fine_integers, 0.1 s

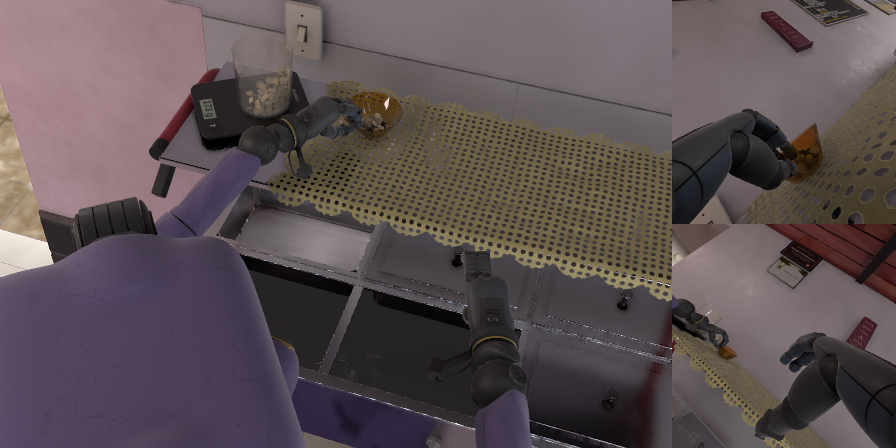R 509 140 1337, 25 72 -64, 21 61 77, 70, tips 16 -3 106, 26 83 106, 7 83 106. L 486 637 1251, 71 27 -65, -61 -22 -76, 0, tips 17 -32 105, 26 -47 106, 7 -47 106. Camera 44 -616 2379, 22 65 -73, 95 -30 2
50931,13975,133747,4551,26875,12508,7043,1634,-303,10574,2632,8300,10643,718,8300,10643,48587,63650,125110,-19302,13468,-6177,0,1705,-3247,10514,2632,-4716,10618,718,-4719,10620

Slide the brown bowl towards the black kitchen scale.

50931,13977,133747,4553,26873,12512,7007,1643,-291,10578,2632,8324,10641,718,8324,10641,48615,63618,125018,-19285,13456,-6197,0,1805,-4347,10114,2632,-3916,10218,718,-4219,10420
